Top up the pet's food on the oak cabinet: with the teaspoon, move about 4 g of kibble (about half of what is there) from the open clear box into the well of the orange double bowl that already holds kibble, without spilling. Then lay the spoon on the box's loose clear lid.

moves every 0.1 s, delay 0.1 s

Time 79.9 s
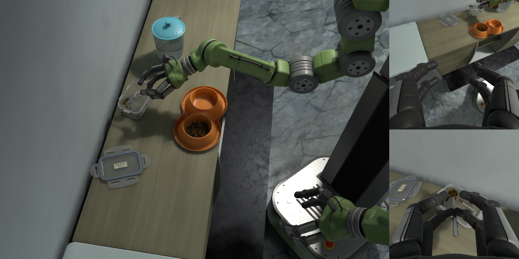C555 R459756472413538469466498594022t518481646i518519647m482506643r482493642e588750483 L559722349439569539555501583064t518540647i518460647m482460646r482540646e639726368

R507496509496485511500
R513495505497484508500
R521494499498483505500
R527493494499483503500
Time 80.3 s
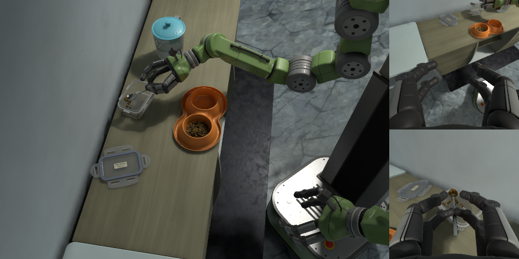C555 R463755475417527452449497586022t518481646i518519647m482506643r482493642e589753486 L559722349439569539555501583064t518540647i518460647m482460646r482540646e639726368

R531495491500483501500
R532497490500483500500
R532499490500482500500
R531500491500482499500
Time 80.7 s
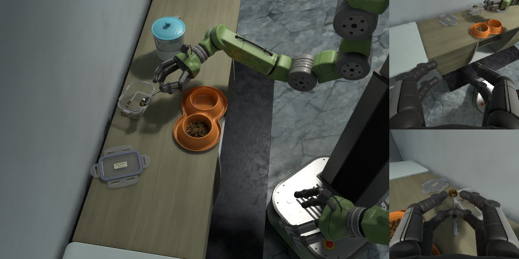C555 R475753471430525434431497572022t518481646i518519647m482506643r482493642e591753488 L559722349439569539555501583064t518540647i518460647m482460646r482540646e639726368

R531501491500483499500
R531501490500483499500
R531501489500482500500
R530502489500482499500
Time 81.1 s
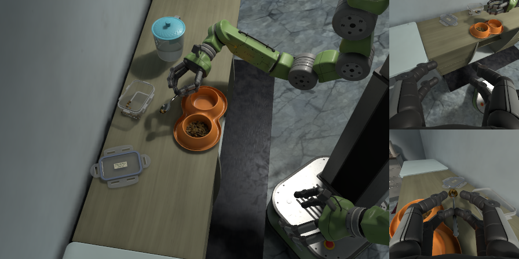C555 R488753467447525419416496554022t518481646i518519647m482506643r482493642e591752489 L559722349439569539555501583064t518540647i518460647m482460646r482540646e639726368

R530504489500483499500
R529505490500483499500
R526505491500485499500
R521504492500488499500
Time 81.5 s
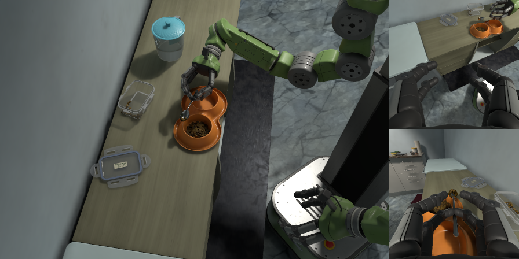C555 R500755462467525409406497533022t518481646i518519647m482506643r482493642e591751489 L559722349439569539555501583064t518540647i518460647m482460646r482540646e639726368

R513503495500492499500
R507502497
R503500499
R502500500500499500500
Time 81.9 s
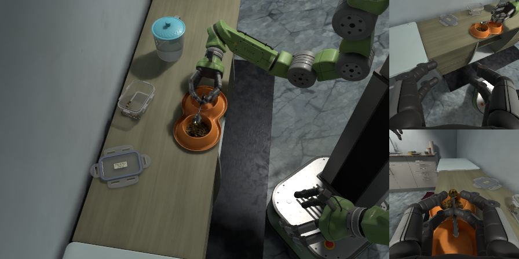C555 R505756460476525406403497525022t518481646i518519647m482506643r482493642e590751489 L559722349439569539555501583064t518540647i518460647m482460646r482540646e639726368

R501499500
hold
hold
R501497500502502496500
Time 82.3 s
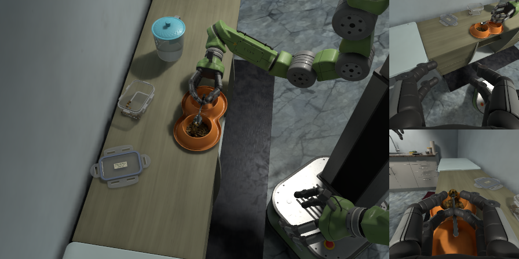C555 R505756460476525406403497524022t518481646i518519647m482506643r482493642e590751489 L559722349439569539555501583064t518540647i518460647m482460646r482540646e639726368

R502496499505504491500
R502494498506505487500
R502494498507506485500
R501494497508507484500
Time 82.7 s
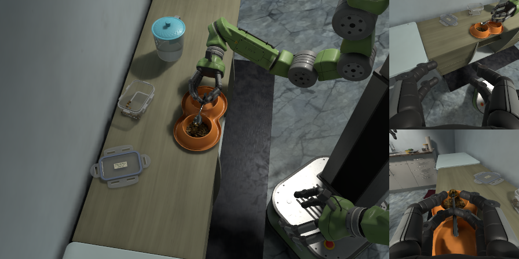C555 R505755460475534409405509529022t518481646i518519647m482506643r482493642e591749488 L559722349439569539555501583064t518540647i518460647m482460646r482540646e639726368

R501494497508507484500
R500494497508507484500
R500494497508507484500
R499494497508507483500
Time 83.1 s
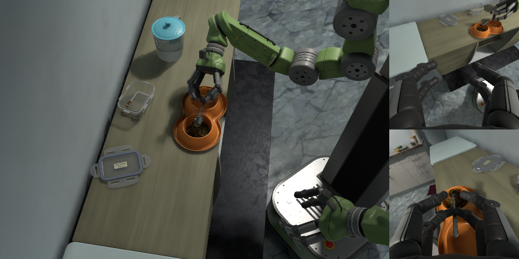C555 R505754459476550417412526541022t518481646i518519647m482506643r482493642e589744487 L559722349439569539555501583064t518540647i518460647m482460646r482540646e639726368

R499494497508507483500
R498495496508507484500
R498495496508507484500
R497495496508507484500
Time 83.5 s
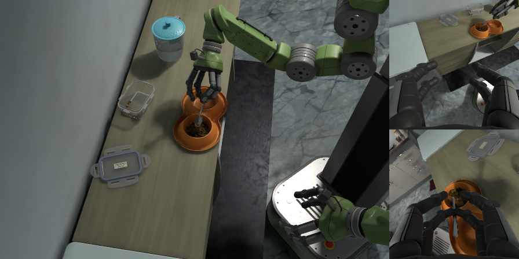C555 R504752458482564426425540553022t518481646i518519647m482506643r482493642e585738487 L559722349439569539555501583064t518540647i518460647m482460646r482540646e639726368

R497494496508506484500
R496495496508507483500
R496495496507507483500
R495496496508507484500e480482496
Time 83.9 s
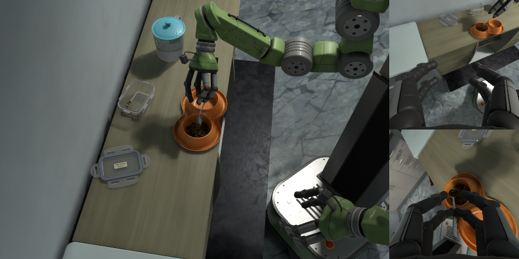C555 R502751456492576435442549564022t518481646i518519647m482506643r482493642e578729485 L559722349439569539555501583064t518540647i518460647m482460646r482540646e639726368

R495496496508507484500
R495496495508507484500
R495496496508507484500
R495496496508507485500
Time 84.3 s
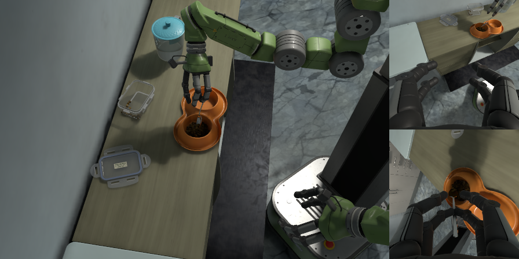C555 R500750455505583444461553575022t518481646i518519647m482506643r482493642e569720483 L559722349439569539555501583064t518540647i518460647m482460646r482540646e639726368

R495495496507506486500
R496491497505505489500
R497487498504504493500
R497485497503503499500
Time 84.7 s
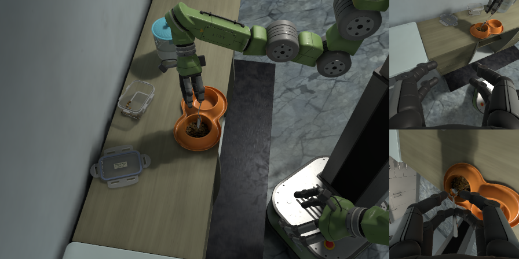C555 R498748453517585450477552582022t518481646i518519647m482506643r482493642e563709482 L559722349439569539555501583064t518540647i518460647m482460646r482540646e639726368

R494484493502503505500
R489488488502504511500
R485493485502505515500
R483498483502506517500
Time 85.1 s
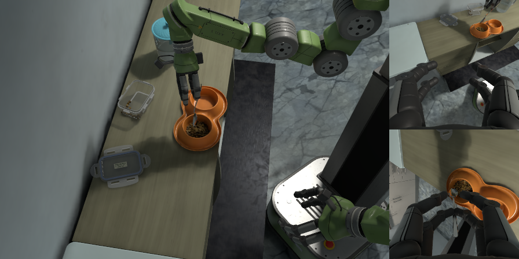C555 R494743450507588453477547585022t518481646i518519647m482506643r482493642e563713480 L559722349439569539555501583064t518540647i518460647m482460646r482540646e639726368

R482500482503506518500e509524490 Le499499499
R482501481503507519500
R482501481503507519500
R482502482502507519500
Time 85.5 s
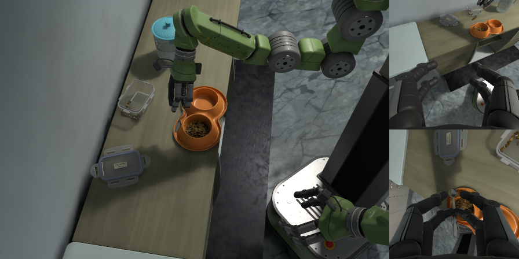C555 R485743442480588457474537589022t518481646i518519647m482506643r482493642e567723475 L559722349439569539555501583064t518540647i518460647m482460646r482540646e639726368

R482504482502506519500
R482505482503506519500
R482506482503507518500
R481507481503507518500
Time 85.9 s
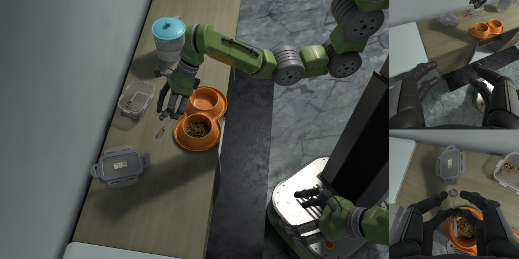C555 R476745435454581463474527593022t518481646i518519647m482506643r482493642e571733471 L559722349439569539555501583064t518540647i518460647m482460646r482540646e639726368

R481508481503507519500
R480508481503507519500
R480510481503507519500
R479511481503506519500
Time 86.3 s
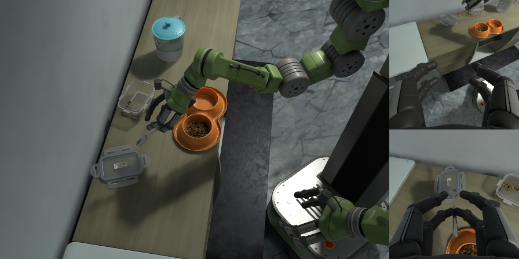C555 R466748426430566473478515596022t518481646i518519647m482506643r482493642e575741467 L559722349439569539555501583064t518540647i518460647m482460646r482540646e639726368

R479512481503506519500
R479513481502507519500
R480514481502507519500
R481515481503507518500
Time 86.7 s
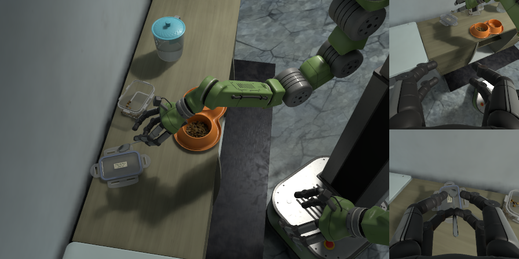C555 R457752420415549482483508598022t518481646i518519647m482506643r482493642e577747463 L559722349439569539555501583064t518540647i518460647m482460646r482540646e639726368

R481515482503506518500
R483513484502505516500
R487511488502504512500
R492506493501502507500
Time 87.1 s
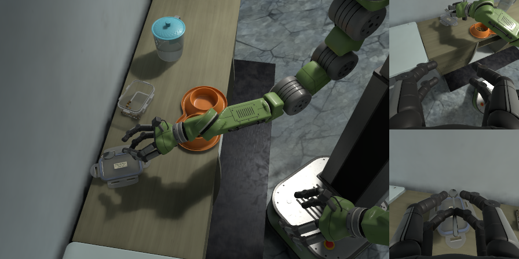C555 R449757413405528490490501600022t518481646i518519647m482506643r482493642e575750458 L559722348439569539555501583064t518540647i518460647m482460646r482540646e639726368

R497503497
hold
R501500501500500501500
hold
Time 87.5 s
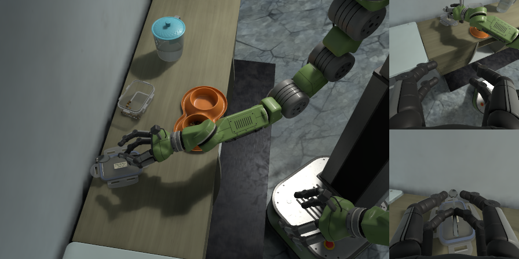C555 R448758411403525492491500600022t518481646i518519647m482506643r482493642e574750457 L559722349439569539555501583064t518540647i518460647m482460646r482540646e639726368

hold
hold
hold
hold
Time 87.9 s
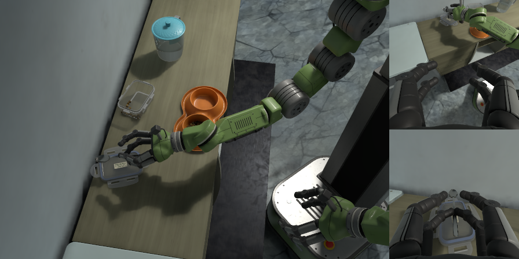C555 R448758411403524492491499600022t518481646i518519647m482506643r482493642e574750457 L559722348439569539555501583064t518540647i518460647m482460646r482540646e639726368

R501499502
hold
hold
hold
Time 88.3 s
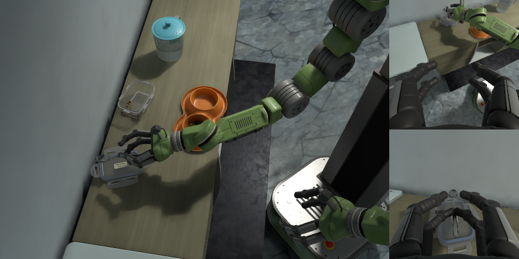C555 R448758411403524492491499600022t518481646i518519647m482506643r482493642e574750457 L559722349439569539555501583064t518540647i518460647m482460646r482540646e639726368

R500507500
R500515500501500501500
R500520501
R500517501501500501500
